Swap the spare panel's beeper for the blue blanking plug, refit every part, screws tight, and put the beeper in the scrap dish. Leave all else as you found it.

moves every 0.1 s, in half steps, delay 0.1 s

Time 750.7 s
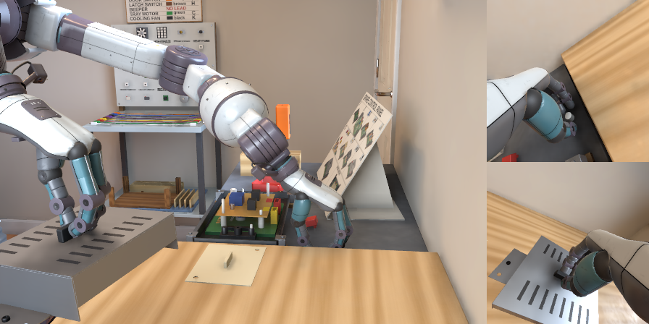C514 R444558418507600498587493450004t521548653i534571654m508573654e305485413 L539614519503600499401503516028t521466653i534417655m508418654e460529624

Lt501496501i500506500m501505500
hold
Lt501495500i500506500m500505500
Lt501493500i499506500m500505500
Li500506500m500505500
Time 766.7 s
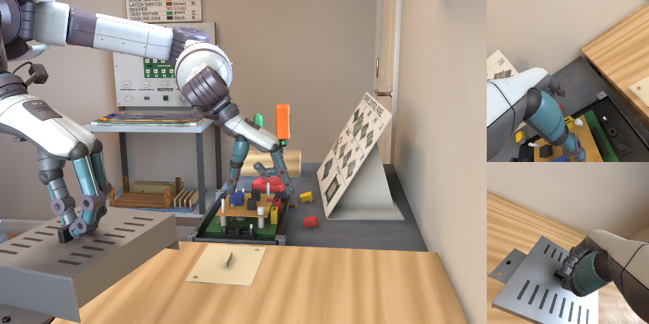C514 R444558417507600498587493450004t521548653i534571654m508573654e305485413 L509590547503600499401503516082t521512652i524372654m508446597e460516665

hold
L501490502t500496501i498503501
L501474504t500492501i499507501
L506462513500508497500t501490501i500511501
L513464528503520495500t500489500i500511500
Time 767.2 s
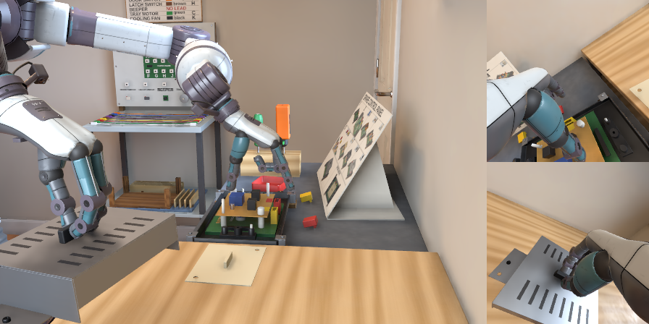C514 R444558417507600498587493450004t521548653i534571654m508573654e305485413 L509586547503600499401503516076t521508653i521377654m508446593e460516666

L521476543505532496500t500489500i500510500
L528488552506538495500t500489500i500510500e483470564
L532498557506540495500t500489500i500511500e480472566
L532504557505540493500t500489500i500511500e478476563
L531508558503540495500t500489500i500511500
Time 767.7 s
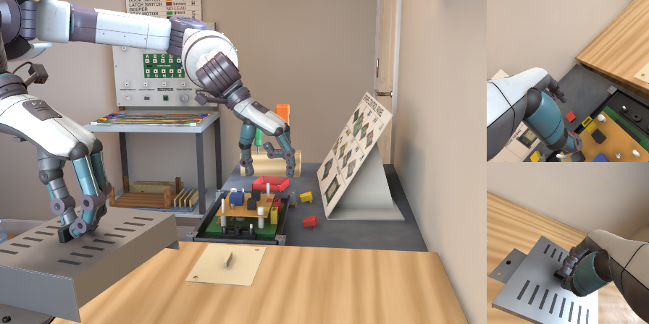C514 R444558418507600498587493450004t521548653i534571654m508573654e305485413 L515582559509600503411506545051t522491653i521394654m508446593e457509679

L531508558503540495500t500489500i500511500
L531512558505540496500t500490500i501511500
L532514559506542495500t500491500i500505500
L532516559506542495500t500493500i500504500e484472534
L531520558505542496500t500498500i500503500e488470529
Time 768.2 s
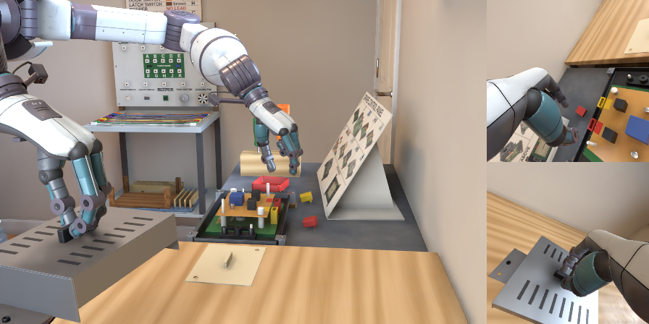C514 R444558418507600498587493450004t521548653i534571654m508573654e305485413 L524585574515599504433508574029t521476653i522408654m508446593e451504692

L532520557503540495500t500498500e490472522
L531522558503540495500i500503500m500500499e493476516
L531518558506540495500t500499500i500500501m500500499e495480510
L530518554506538495500t500499500i500501500
L531514552503538495500m500500501
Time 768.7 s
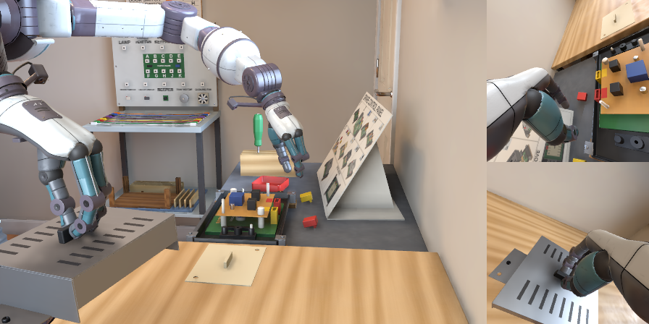C514 R444558418507600498587493450004t521548653i534571654m508573654e305485413 L532590588522598502464506593025t521474653i522410655m508446592e449497697

L529520556505540496500m500500501
L531520558505542493500
L532518557505542493500
L532524557505540493500
L530534551506536495500
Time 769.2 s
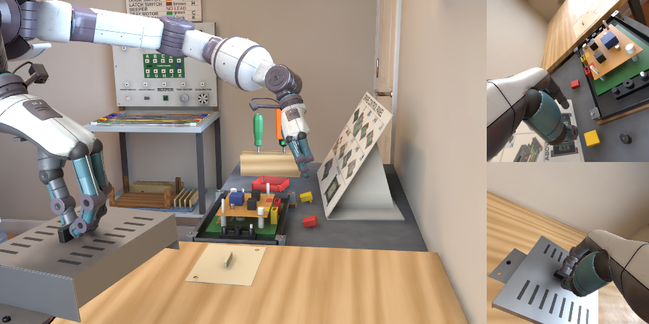C514 R444558418507600498587493450004t521548653i534571654m508573654e305485413 L540594602527596497498504600024t521473653i522411654m509446593e446508699

L524542540506528495500
L514546522505516496500
L506538508503508497500
L501522502
L501504502
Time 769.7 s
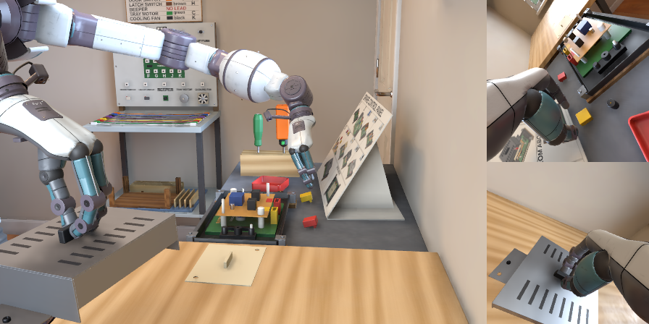C514 R444558418507600498587493450004t521548653i534571654m508573654e305485413 L544604609529596495516500599024t521473653i522411654m509446593e447518695

hold
hold
hold
L499508498497494500500
L497516500497490500500
L496530501496488501500e495508507
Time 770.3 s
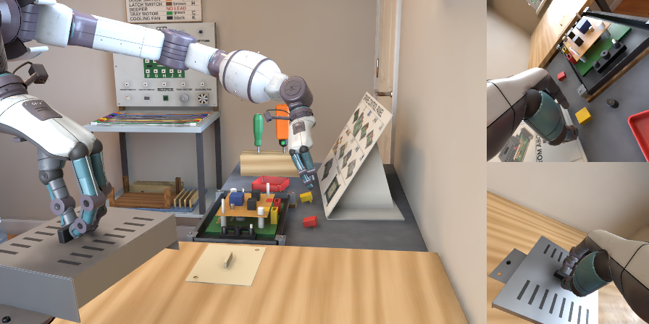C514 R444558417507600498587493450004t521548653i534571654m508573654e305485413 L544604609529596495515501599024t521473653i522411654m509446593e447518695

L497538500494488500500
L499540498497490500500
L500534500
L503518500
hold
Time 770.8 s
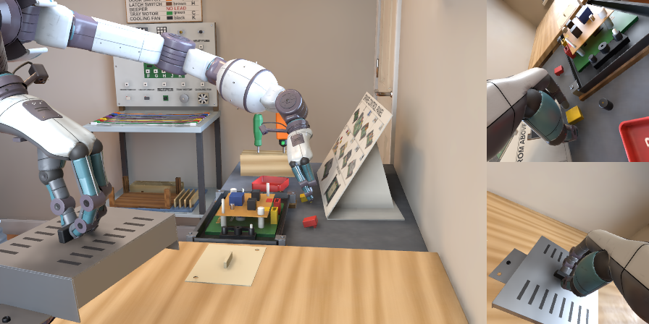C514 R444558418507600498587493450004t521548653i534571654m508573654e305485413 L544613609529596495506503600024t521473653i522411654m509446593e446522695

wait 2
Lt500499500i500501500
Lt500495500i500504500
hold
Lt500495500i500504500
Lt500496500i500504500
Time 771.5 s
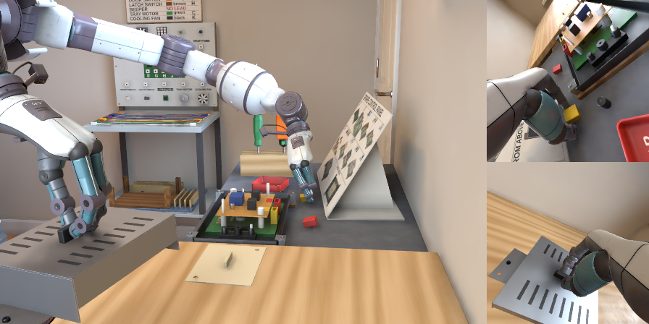C514 R444558417507600498587493450004t521548653i534571654m508573654e305485413 L544614609529595495506503600020t521470653i522414655m509446593e446523695

Lt500496500i500504500
Lt500496500i500504500
Lt500496500i500504500
Lt500496500i500504500
Lt501496499i501504499
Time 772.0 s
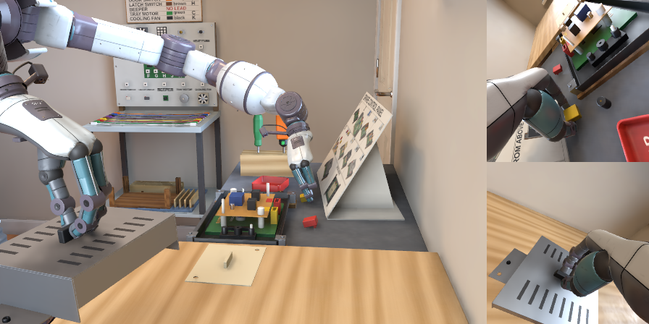C514 R444558417507600498587493450004t521548653i534571654m508573654e305485413 L544614609529595495506503600012t521465653i523419655m509446593e446523695

Lt501488497i502512497m500500497
Lt502480494i503519494m500501496
L500498500t502479493i503520493
L500486500t502478493i503522493m500500496
L500470500m500500496
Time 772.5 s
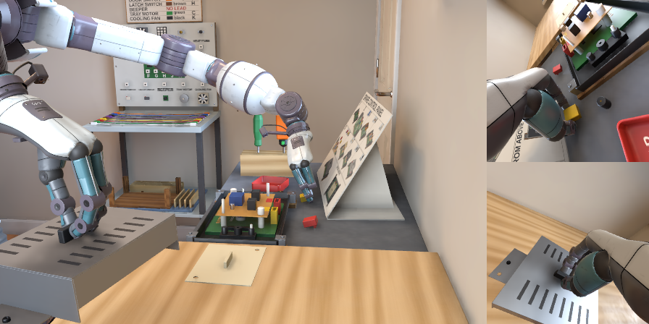C514 R444558417507600498587493450004t521548653i534571654m508573654e305485413 L544614609529595495506503600009t521463653i523421654m509447589e446523695

L498448501m500500496
L498432501m500500496e500460518
L496412495e503448519
L493402485500502503500m500500496e503444513
L483406465501502507500
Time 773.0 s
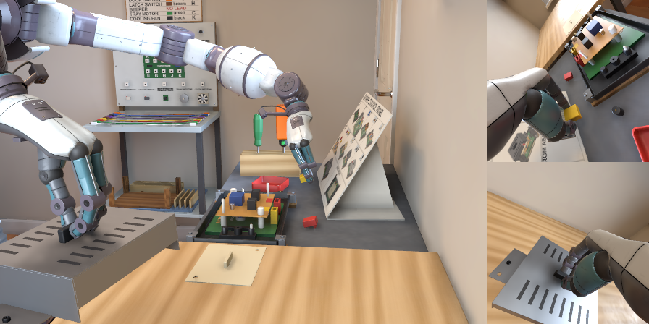C514 R444558418507600498587493450004t521548653i534571654m508573654e305485413 L543598608530595495507503600009t521463653i523421655m509446584e445515699

L472422442503504510500m500500497
L461456420503504513500
L458480407503504516500m500499498e531480456
L456500401504504517500e534488445
L456506401504506517500e534492437
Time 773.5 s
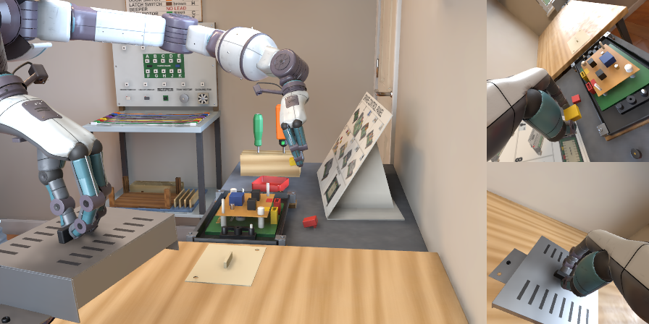C514 R444558418507600498587493450004t521548653i534571654m508573654e305485413 L535584590520598496509502600009t521463653i523421655m509446580e450506694

L454512403503506516500e531500437
L456508401503504516500e530502433
L454512403503504516500e528506431
L455514404502504514500e526508431
Rt503528488m500488494 L461530420502504512500
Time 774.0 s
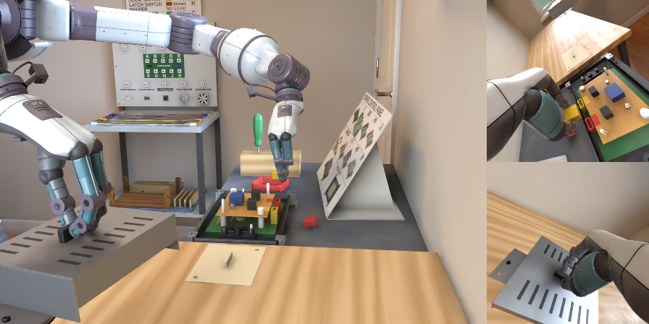C514 R444558418507600498587493450004t521548653i534571654m508573654e305485413 L523587565505600499513500599009t521463653i523421655m509445579e458505678

L470544439502504509500
L484548466
L494538487500500503500
L500522500t504478494m500499499
hold
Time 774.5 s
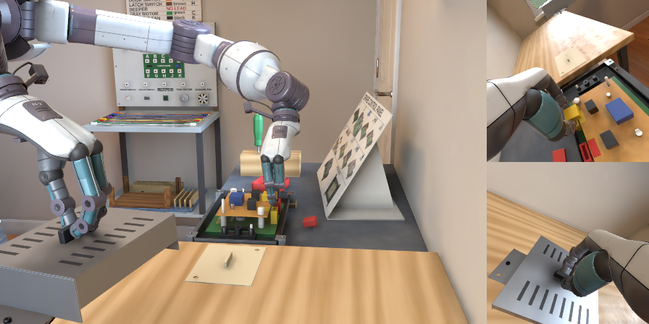C514 R444558417507600498587493450004t521548653i534571654m509573654e305485413 L517597554499600501515499599009t521463653i523421655m509445579e461511666

hold
hold
hold
hold
L503502503506498500500
L504506502510496499500
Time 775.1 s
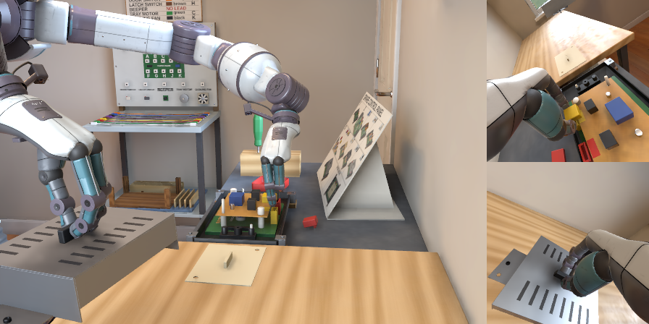C514 R444558417507600498587493450004t521548653i534571654m509573654e305485413 L517597554500600500515500599010t522463653i523421655m509444578e460512666

L503508497514498498500e511476475
L502512496514498498500
L502510499
L500512500504500499500
L500508500
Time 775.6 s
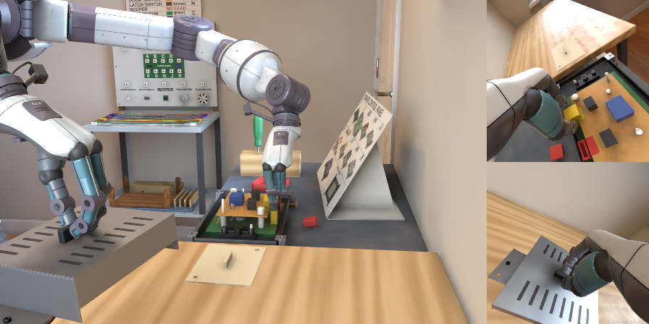C514 R444558417507600498587493450004t521548653i534571654m509573654e305485413 L518599554500600510513490599010t522463653i523421655m509444578e462509661

L499502496
L499502496496500501500
L500502497491500502500
L500504500486500502500
L500506503483500501500
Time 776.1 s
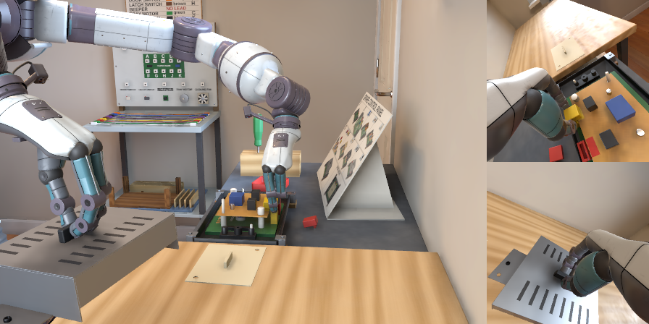C514 R444558417507600498587493450004t521548653i534571654m509573654e305485413 L518600554500600508513492599010t522463653i523421655m509444578e462510661

L500510506486500502500
L501514504491500502500
L501516504496500501500
L500522503
L500524503
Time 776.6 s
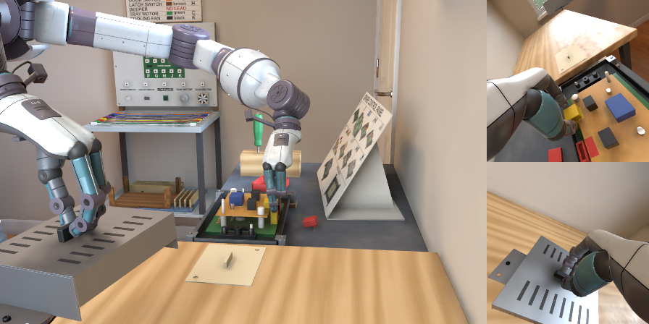C514 R444558418507600498587493450004t521548653i534571654m509573654e305485413 L518601554499600498513502599010t522463653i523421655m509444578e460515666

L500524503
hold
Lt502478493
Rt504529488 L500510503e502496499
L500504503
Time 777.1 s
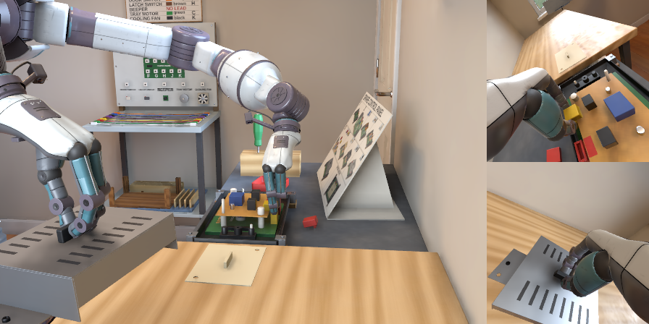C514 R444558418507600498587493450004t521548653i534571654m509573654e305485413 L518602554499600498513502599010t522463653i523421655m509444578e460516666

L500498503
L500494503
hold
L501494502
hold
hold
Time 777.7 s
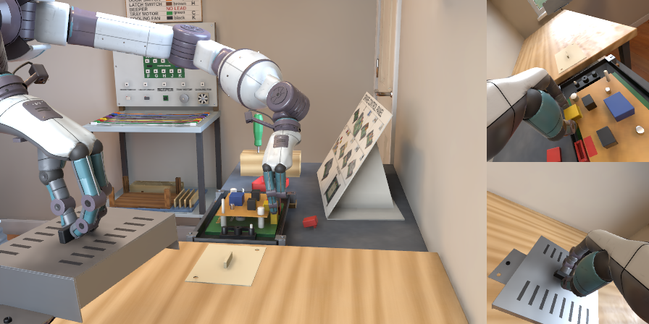C514 R444558417507600498587493450004t521548653i534571654m509573654e305485413 L518602554499600498513502599010t522463653i523421655m509444578e460515666

Lt502484495i503517495
Lt501495499i501506499
L500494503t500501500i500499500
hold
Lt500501500
Lt500501500i500501500
Lt500503500i500499499
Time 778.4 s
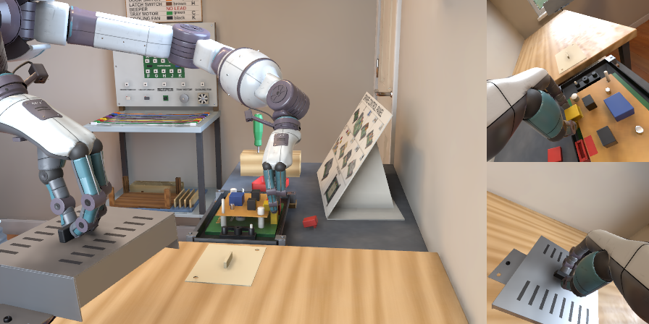C514 R444558418507600498587493450004t521548653i534571654m509573654e305485413 L518601555499600498513502599013t522464653i523417655m509444578e460515666

L500500500t500507500i499495499m500501504
Lt500508500i499492499m500501507
Lm500499509
Li500498500m500500508
Lm500500507
Lm500500503
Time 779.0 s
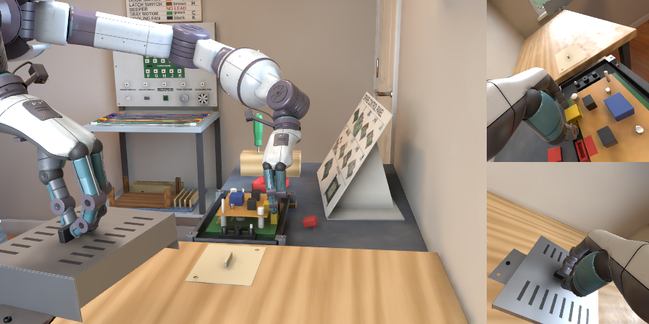C514 R444558418507600498587493450004t521548653i534571654m509573654e305485413 L518601555499600498513502599025t522472653i522410654m509445587e460515666

Lm500500503
L500498500
L500484500
L500470500m500500501
L505460503500500497500
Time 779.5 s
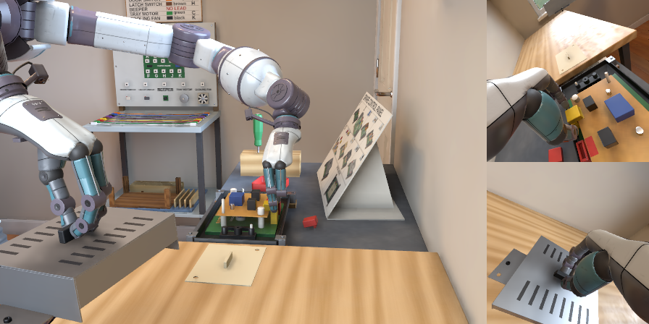C514 R444558417507600498587493450004t521548653i534571654m509573654e305485413 L518599554499600498513502599024t522473653i522411654m509445592e460514666

L515464506499500493500
L540492513499500483500e501490504
L564526519498502476500e499508498
Rt505529488i496483492 L578546523497502469500e497524497
L579550522496502467500e495530497
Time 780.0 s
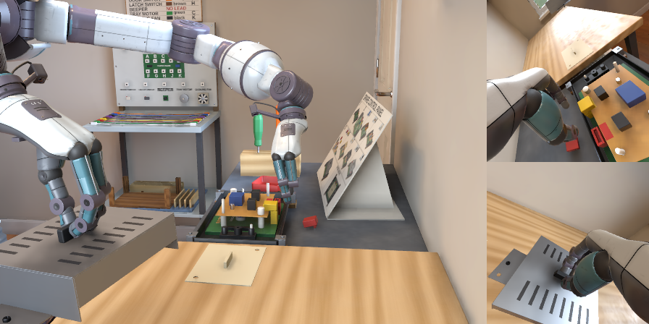C514 R444558417507600498587493450004t521548653i534571654m509573654e305485413 L528597557512599497514501599024t522473653i522411654m509445592e460512668

L565538518498500473500e496526498
L544524512499500480500e497518497
L521514506
hold
hold
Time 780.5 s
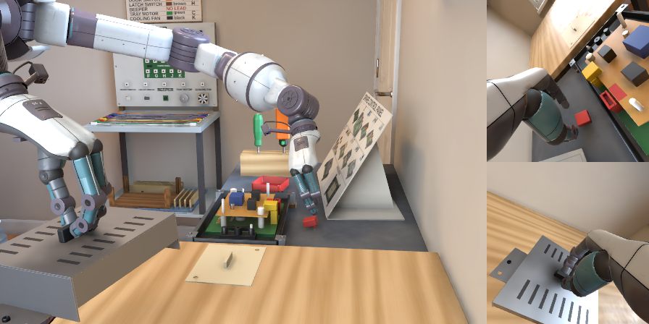C514 R444557417507600498587493450004t521548653i532571654m509573654e305485413 L541604561528596496515500599024t522473653i522411654m509445592e459517667

hold
hold
L500508500502504499500
L503518500504508499500
L503532500504510499500
L503538500503508500500
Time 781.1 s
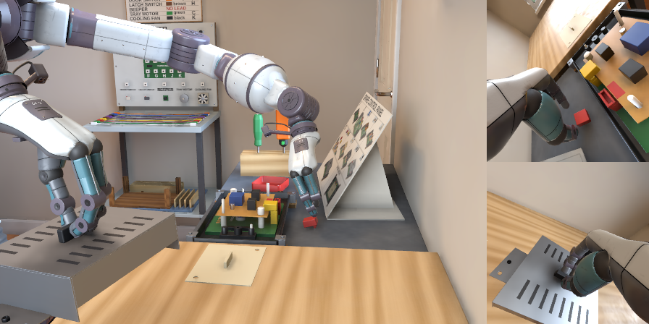C514 R444558418507600498587493450004t521548653i532571654m509573654e305485413 L541606561529596496518499598024t522473653i522411654m509445592e459519665

L501540502503504500500
L502530499
L500518500
hold
hold
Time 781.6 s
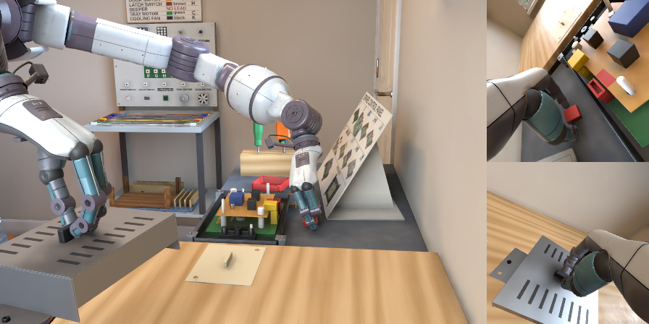C514 R444558418507600498587493450004t521548653i532571654m509573654e305485413 L541614561529596497521497598024t522473653i522411654m509445592e459524661

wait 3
Lt500497500i500502500
Lt500495500i500504500
hold
Lt499496500i500504500
Lt500496500i501504500
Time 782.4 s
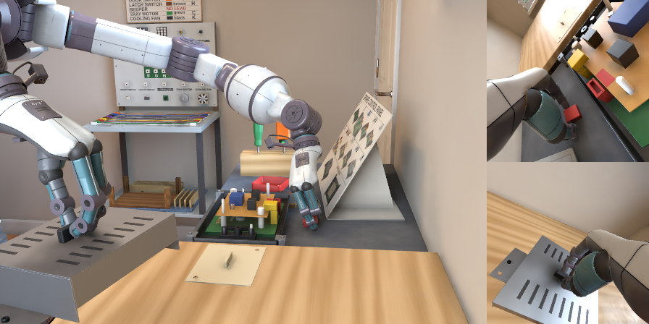C514 R444558417507600498587493450004t521548653i532571654m509573654e305485413 L541614561529596497521497598019t522469653i522413655m509445592e459524662

Lt500496500i501504500
Lt500496500i501504500
Lt500496500i500504500
Lt499496500i500505500
Lt500501500i500502500
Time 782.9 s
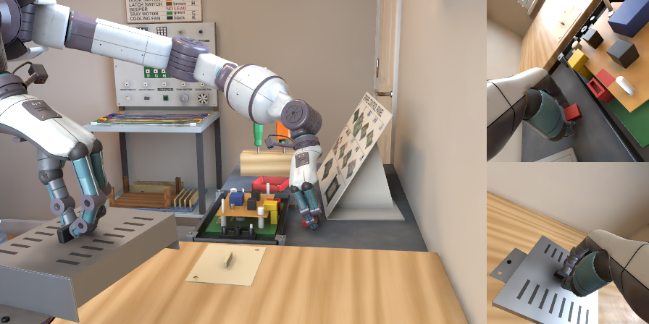C514 R444558417507600498587493450004t521548653i532571654m509573654e305485413 L541614561529596497521497598012t522464653i523416655m509445592e459524662

L500502500t500493498i501508498m500500499
Lt502485495i503516495m500501496
Rt504529488i498483493 Lt502478493i503521493
Lm500500496
L500494500i503520494m500500496e503490500
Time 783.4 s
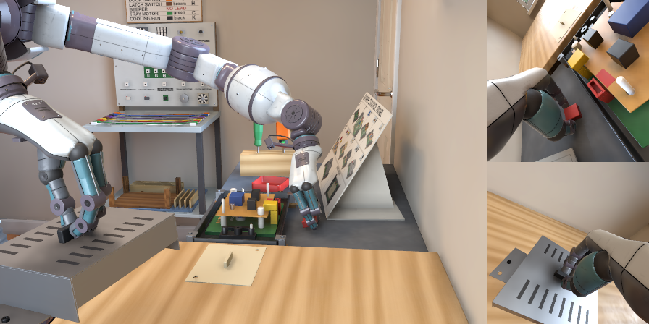C514 R444558417507600498587493450004t521548653i532571654m509573654e305485413 L541614561529596497521497598009t521462653i523419654m509446589e459524662

L500480500m500500496e504482505
L498460501t502486496i502514496m500500496e505472512
L493444504500500503500t501492498i501508498m500500496e504466517
L482428507501500507500m500500496e504456526
L468414514502498514500t501491498i501510498m500500496e501448536
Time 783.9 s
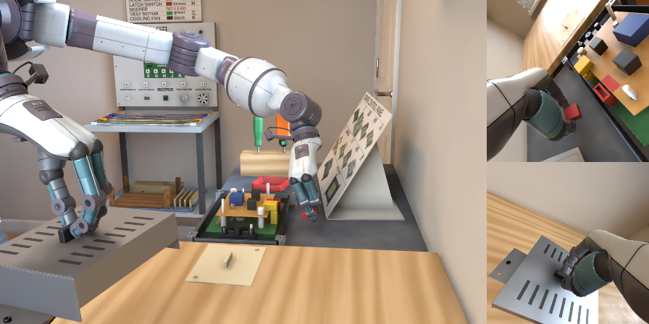C514 R444558417507600498587493450004t521548653i533571654m509573654e305485413 L541607561529596497521497598009t521462653i523419654m509446584e460519664

L447424524501494523500e496452545
L429448531502492530500t502488497i502513497m500499498e490466547
L426480534502492533500t502486496i502515496e488486542
L436502530502494530500t502483495i503516495m500499499e489500530
L457518521502496521500t502481494i503518494
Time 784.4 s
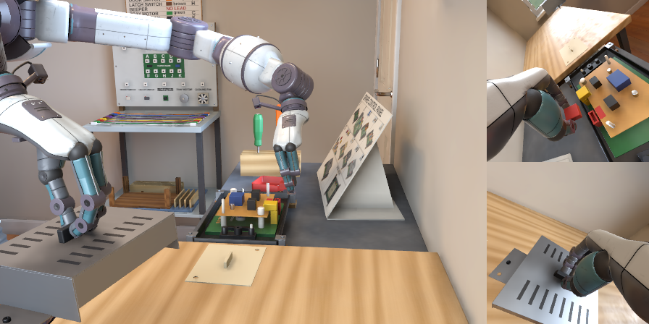C514 R444558418507600498587493450004t521548653i533571654m509573654e305485413 L526592567510599499517499599010t522462653i523419655m509445579e458509675

L477530509502498512500t502479494i503520494
L491528502500500506500t502482495i502517495
Lt501489497i501511497
Lt501492498i501508498
hold
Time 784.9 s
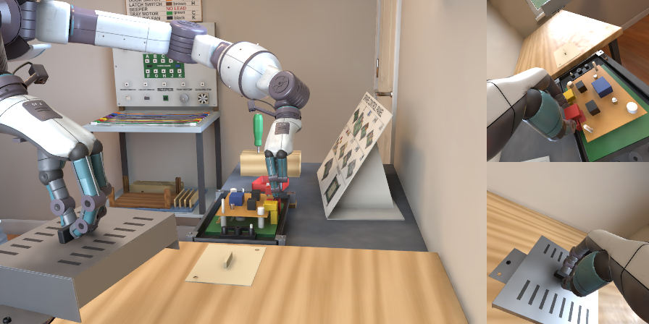C514 R444558417507600498587493450004t521548653i533571654m509573654e305485413 L520597570500600500515500599010t522462653i523419654m509444579e457512677

Li501509498
hold
L501504502503498500500
L503508503508494501500
L504510502513492500500
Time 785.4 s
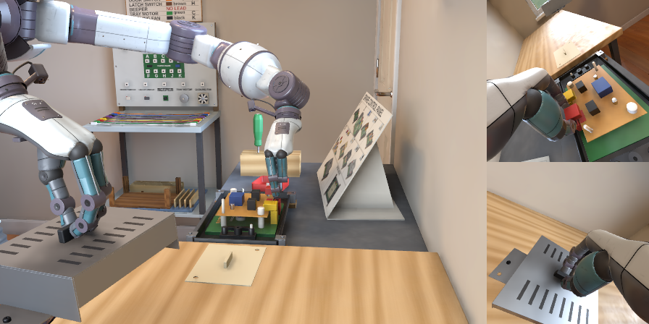C514 R444558417507600498587493450004t521548653i533571654m509573654e305485413 L520597570500600500515500599010t522462653i523418655m509444579e457512677

L503512500514494498500
Ri497484493m499487493 L502512499512498498500
L500512500
L499508498
L499508498
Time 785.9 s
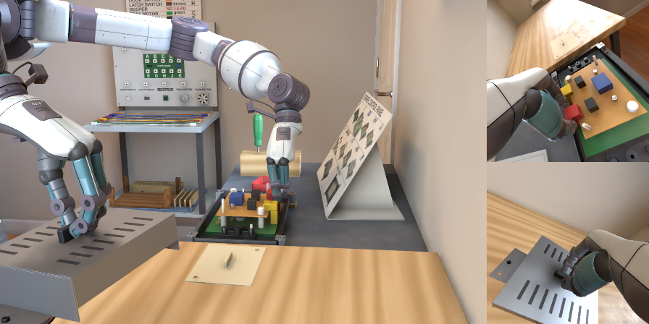C514 R444558417507600498587493450004t521548653i533571654m509572653e305485413 L521600570501600509511491599010t522462653i523418655m509444579e459509673

L499506496t501489497i502512497
L499506496494500500500t501487497i502514497
L500506497488500502500t502484496i502515496e493512511
L500508503484500503500t502481494i502516495
L500510503484500503500t503478493i503517494
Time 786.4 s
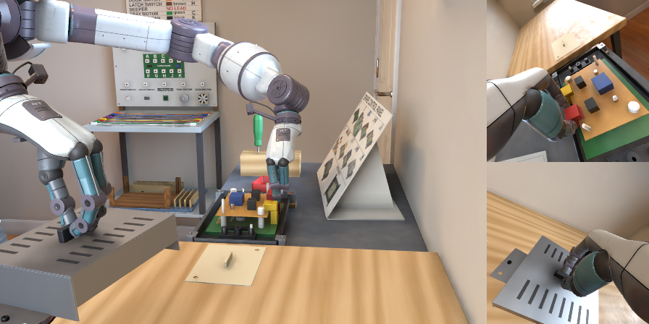C514 R444558418507600498587493450004t521548653i533571654m509572653e305485413 L521601570501600506511494599010t521463653i523420654m509444579e458511674

L500514503488500502500t503477493i503518494
L500516503t503478493
L498520501t503479494
L498524501
L498526501
